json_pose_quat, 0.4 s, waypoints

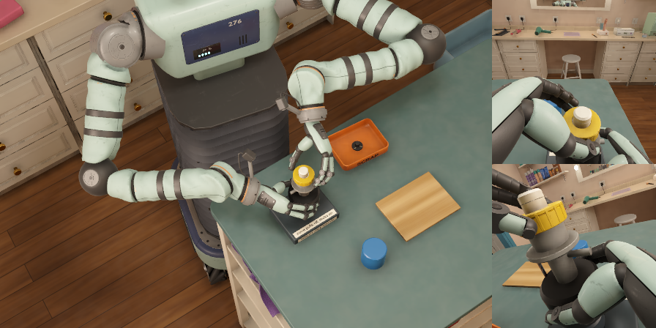R 474 59 95, -15 89 -42, 99 17 0, 63, tips 13 2 104, 17 77 105, 4 78 105. L 475 58 186, 36 -62 -70, -86 -50 0, 54, tips 13 -6 105, 18 -73 106, 4 -73 105. Camera 1239 -251 1565, -51 12 -85, 34 94 -7
{"right": {"position": [0.474, 0.059, 0.095], "rotation": [0.410, -0.542, -0.646, -0.346], "gripper": 0.063, "thumb": [0.013, 0.002, 0.104], "index": [0.017, 0.077, 0.105], "middle": [0.004, 0.078, 0.105]}, "left": {"position": [0.475, 0.058, 0.186], "rotation": [0.195, 0.798, -0.459, 0.337], "gripper": 0.054, "thumb": [0.013, -0.006, 0.105], "index": [0.018, -0.073, 0.106], "middle": [0.004, -0.073, 0.105]}}

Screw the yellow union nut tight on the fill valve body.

{"right": {"position": [0.475, 0.059, 0.095], "rotation": [0.413, -0.542, -0.645, -0.347], "gripper": 0.048, "thumb": [0.018, 0.054, 0.088], "index": [0.017, 0.042, 0.099], "middle": [0.004, 0.058, 0.102]}, "left": {"position": [0.475, 0.057, 0.185], "rotation": [0.259, 0.741, -0.427, 0.450], "gripper": 0.055, "thumb": [0.013, -0.005, 0.105], "index": [0.017, -0.073, 0.106]}}
